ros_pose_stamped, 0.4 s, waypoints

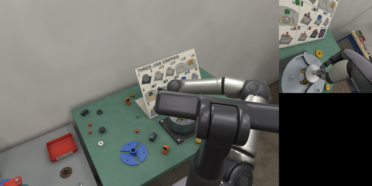R 479 -321 1008, -2 0 -100, 29 -96 -1, 1, tips 13 29 104, 13 47 105, 5 38 52, -9 36 47. Base. Camera -79 202 1721, 68 -35 -64, -49 -87 -5
pose: {position: {x: 0.4791, y: -0.3210, z: 1.0083}, orientation: {x: -0.989, y: -0.147, z: 0.010, w: 0.001}}
gripper: {position: 0.0011}
thumb: {thumb_x: 0.0132, thumb_y: 0.0289, thumb_z: 0.1041}
index: {index_x: 0.0135, index_y: 0.0468, index_z: 0.1051}
middle: {middle_x: 0.0054, middle_y: 0.0382, middle_z: 0.0524}
ring: {ring_x: -0.0086, ring_y: 0.0359, ring_z: 0.0470}
base: {forward: 0.0000, left: 0.0000, turn_left: 0.000}

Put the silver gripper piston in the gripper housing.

pose: {position: {x: 0.4755, y: -0.3246, z: 0.9837}, orientation: {x: -0.990, y: -0.140, z: 0.013, w: 0.000}}
gripper: {position: 0.0003}
thumb: {thumb_x: 0.0148, thumb_y: 0.0413, thumb_z: 0.1000}
index: {index_x: 0.0156, index_y: 0.0360, index_z: 0.1009}
middle: {middle_x: 0.0054, middle_y: 0.0372, middle_z: 0.0537}
ring: {ring_x: -0.0086, ring_y: 0.0360, ring_z: 0.0470}
base: {forward: -0.0002, left: 0.0001, turn_left: -0.001}
